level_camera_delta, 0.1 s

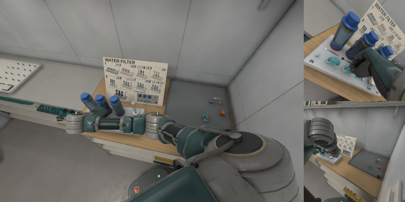R -296 632 303, 0 100 2, 16 -2 99, 0, tips 15 41 124, 24 49 125, 6 47 123, -10 41 61, -21 40 55. Base. Head -27 56. Camera 739, 0 83 56, 100 0 0

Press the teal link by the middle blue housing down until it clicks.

R499501501500500500500t501507498i499498499m500498501r500501500l500500501 B500500500 E500500
